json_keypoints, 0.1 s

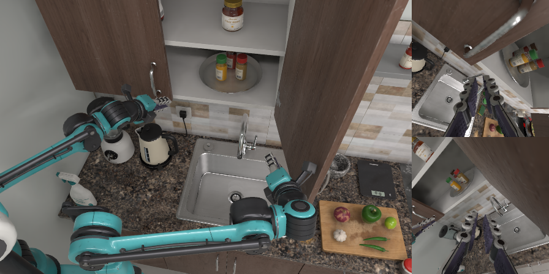R 373 -560 727, 87 23 -44, -21 -64 -74, 13. L 592 -179 667, 79 -26 -56, 37 -54 76, 13. Camera -171 -506 1485, 61 15 -78, 20 -98 -3
{"right": {"points": [268.7, -587.5, 779.7, 376.1, -549.2, 738.9, 369.2, -570.3, 714.4]}, "left": {"points": [497.9, -148.1, 734.4, 598.3, -187.8, 679.5, 586.2, -170.0, 654.4]}}

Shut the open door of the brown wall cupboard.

{"right": {"points": [207.1, -616.3, 788.8, 315.3, -575.7, 752.8, 310.6, -597.8, 728.8]}, "left": {"points": [467.4, -126.8, 736.0, 574.6, -176.2, 694.8, 548.8, -138.4, 641.8]}}
